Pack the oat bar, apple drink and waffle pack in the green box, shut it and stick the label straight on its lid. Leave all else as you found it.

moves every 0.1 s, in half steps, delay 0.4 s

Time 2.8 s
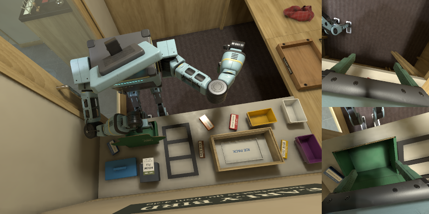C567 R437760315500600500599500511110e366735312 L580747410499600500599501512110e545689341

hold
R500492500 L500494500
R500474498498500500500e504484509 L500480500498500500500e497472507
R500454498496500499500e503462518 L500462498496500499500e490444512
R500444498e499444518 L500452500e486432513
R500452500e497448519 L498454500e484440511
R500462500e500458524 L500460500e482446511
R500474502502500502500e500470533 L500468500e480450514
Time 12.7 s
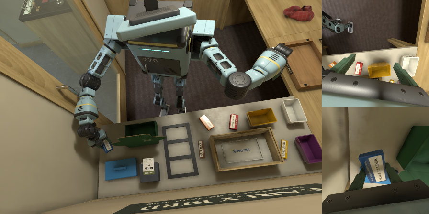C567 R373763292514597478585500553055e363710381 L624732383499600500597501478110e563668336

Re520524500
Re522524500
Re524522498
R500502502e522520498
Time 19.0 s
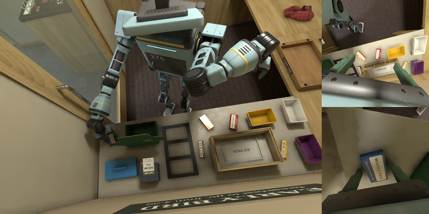C567 R367791308511597477590500544078e387724393 L587695366499600501593501464110e518651334

R500500500
hold
hold
hold
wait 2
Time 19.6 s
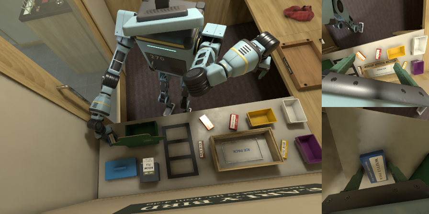C567 R367791308511597477590500544058e387724393 L587695366499600501593501464110e518651334

hold
R500496500
R500468500
R498436498
R502406500
R517394503500504500500
R552416509500512500500
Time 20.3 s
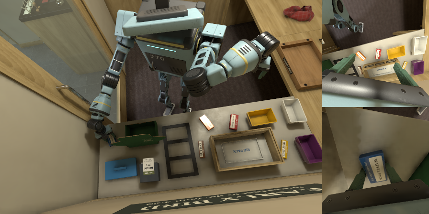C567 R367790308511597477590500544055e386725394 L587695366499600501593501464110e518651334

R590448516502518500500
R613470520502522500500
R623478518500524500500
R629490519500526500500
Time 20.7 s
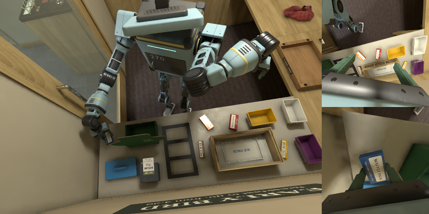C567 R369772308511597476590501543055e382724396 L587695366499600501593501464110e518650334

R628496520500526500500
R608502511500522500500
R581506500500516498500e539512489
R547508491500508498500
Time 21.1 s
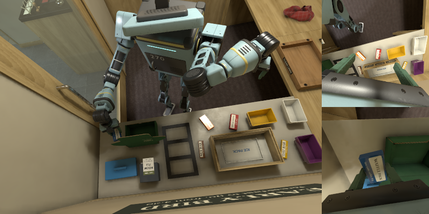C567 R396763312506597475596501526055e389734400 L587695366499600501593501464110e518651334

R518508485
R502508487
hold
hold
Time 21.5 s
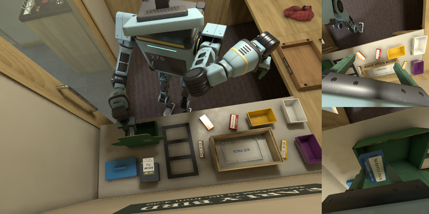C567 R418764314503597474599500512055e398738398 L588695366499600501593501464110e518651334

hold
R499536496500498500500
R496574491
R499596494500498500500
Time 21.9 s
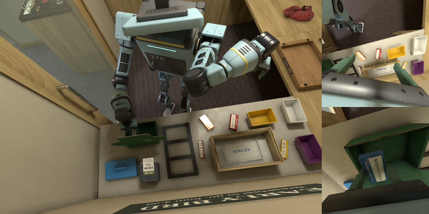C567 R418765312503597474599500512055e399738397 L587695366499600501593501464110e518651334

R500596498
R500578502500500500500
R500548502
R500522500
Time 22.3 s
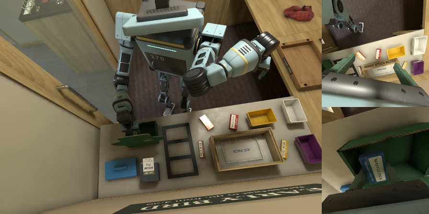C567 R418779311503597475599500513055e401740399 L587695366499600501593501464110e518651334

hold
hold
hold
hold
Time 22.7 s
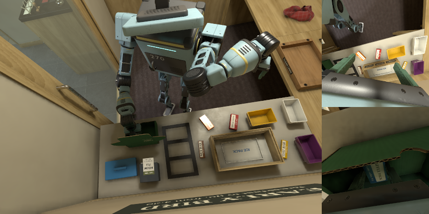C567 R418791311503597474599500513055e403743401 L587695366499600501593501464110e518650334

R502500500
R502502500
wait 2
R502502500500500500513
hold
R500500500
hold
R498484500
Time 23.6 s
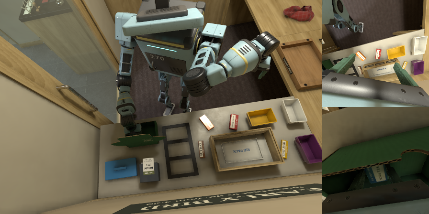C567 R418791311503597474599500513056e403743401 L587695366499600501593501464110e518651334

R498458502
R498426502
R497402505
R489400518
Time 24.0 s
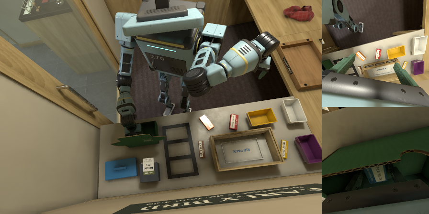C567 R418791311503597475599500513068e403743401 L587695366499600501593501464110e518651334

R478416545
R464442571
R452470592
R447488601500500500500e425512583
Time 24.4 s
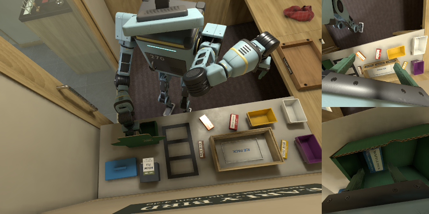C567 R418773312503597474599500513068e399740400 L587695366499600501593501464110e518650334

R445492601e402486589
R447494601e397468594
R449496603e410466599
R456496593502500500500
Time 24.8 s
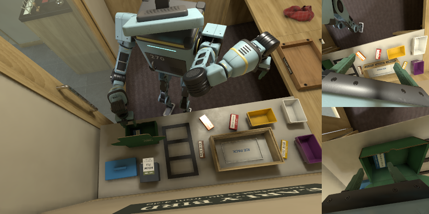C567 R411762326503597474599500513068e391742408 L587695366499600501593501464110e518651334

R464496571
R478498545
hold
R498502502
